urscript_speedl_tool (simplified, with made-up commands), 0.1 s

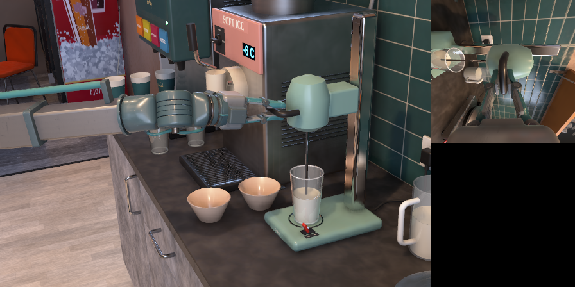R 111 376 1090, 92 17 36, 16 -99 6, 12. Camera 692, -2 38 93, 100 5 0

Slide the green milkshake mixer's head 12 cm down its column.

speedl(in_tool([0.000, 0.009, -0.002, 0.00, 0.00, 0.00]), a=5)
rq_move(115)
